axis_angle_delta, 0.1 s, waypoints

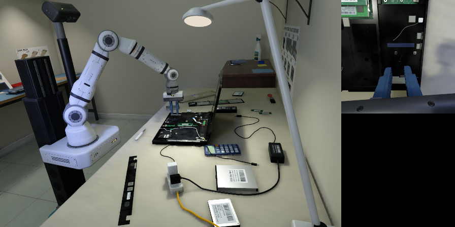R 459 346 46, 0 0 -100, -97 -26 0, 21. Base. Camera 962 -798 505, -39 85 -35, 92 39 -9

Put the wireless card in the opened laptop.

position: 0.4 2.0 1.4; rotation: 0.00 0.00 1.00 23.0; gripper: 4.6
base: 0.0 0.0 0.0
